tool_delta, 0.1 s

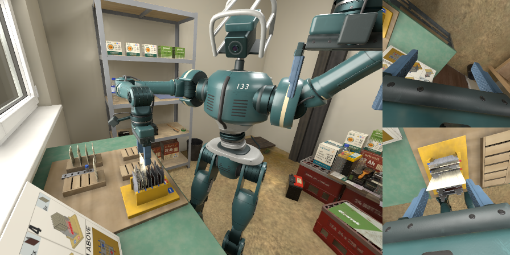R -153 317 527, 0 100 0, -50 0 86, 77. L 245 44 295, 0 100 0, 80 0 -59, 110. Base. Camera 1350, 2 36 93, 100 -5 0

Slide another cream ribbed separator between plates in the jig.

R500500524500500500490 L500500500 B500500500
